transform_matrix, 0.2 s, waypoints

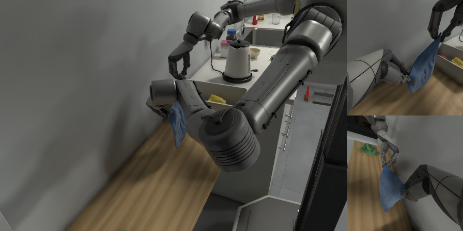R 538 35 334, -7 6 -100, 68 74 -1, 0, tips 18 48 133, 18 63 136, 6 57 134, -11 55 131. L 533 203 265, -18 -48 -86, -93 36 0, 0, tips 17 -43 135, 25 -55 136, 7 -55 136, -11 -51 132. Camera 139 1014 818, 35 -77 -54, -92 -38 -6
right matrix: -0.732 0.678 -0.073 0.538 0.675 0.735 0.060 0.035 0.094 -0.006 -0.996 0.334; gripper: 0.000; thumb: 0.018 0.048 0.133; index: 0.018 0.063 0.136; middle: 0.006 0.057 0.134; ring: -0.011 0.055 0.131
left matrix: -0.310 -0.933 -0.184 0.533 -0.802 0.360 -0.476 0.203 0.510 0.000 -0.860 0.265; gripper: 0.000; thumb: 0.017 -0.043 0.135; index: 0.025 -0.055 0.136; middle: 0.007 -0.055 0.136; ring: -0.011 -0.051 0.132

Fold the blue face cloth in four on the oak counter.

right matrix: -0.657 0.751 -0.058 0.543 0.749 0.660 0.065 0.033 0.087 -0.001 -0.996 0.327; thumb: 0.021 0.076 0.118; index: 0.021 0.040 0.127; middle: 0.006 0.051 0.131
left matrix: -0.310 -0.938 -0.158 0.539 -0.839 0.348 -0.418 0.206 0.447 0.003 -0.895 0.270; thumb: 0.022 -0.080 0.117; index: 0.020 -0.034 0.126; middle: 0.006 -0.043 0.130
